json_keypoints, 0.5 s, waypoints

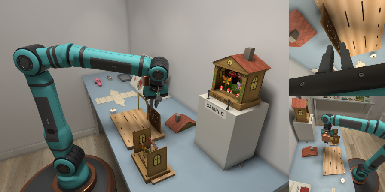R 496 -244 156, 8 31 -95, -97 24 0, 15. Camera 65 -889 587, 46 78 -44, 85 -52 -3
{"arm": {"points": [486.7, -281.6, 269.8, 513.2, -248.3, 156.2, 479.3, -239.9, 156.2]}}

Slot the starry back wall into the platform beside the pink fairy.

{"arm": {"points": [508.3, -269.4, 260.2, 530.2, -232.7, 146.7, 495.5, -228.6, 146.7]}}
